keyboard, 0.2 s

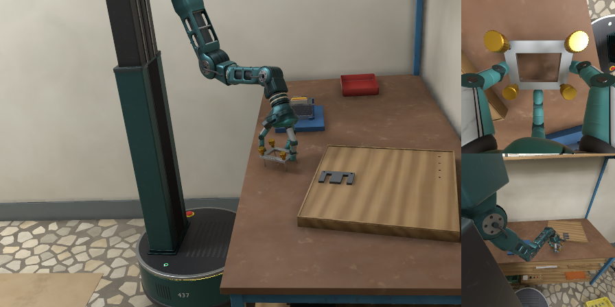R 99 728 1561, -2 100 -2, -38 2 92, 77, tips 0 -60 152, 53 31 152, -16 9 146. Base. Camera 774, -4 42 91, 99 10 0

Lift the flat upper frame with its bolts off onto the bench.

> x15 thumb 0 -1 0 index 1 2 1 middle -1 2 1
